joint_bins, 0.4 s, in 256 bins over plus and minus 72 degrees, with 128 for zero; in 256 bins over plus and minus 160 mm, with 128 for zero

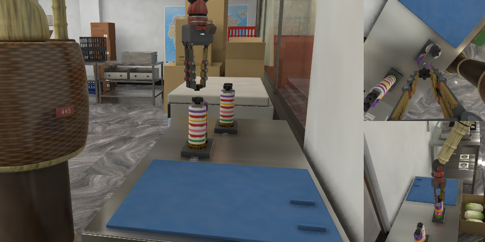R joints -44 18 40 92 0 30 -108, 412 366 222, 0 0 -100, -48 -88 0, 32. Torso joints 490. Base. Camera 935 -570 361, -51 82 -25, 85 53 0

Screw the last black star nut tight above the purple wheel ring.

131 130 128 126 128 127 125 1 128 128 128 128
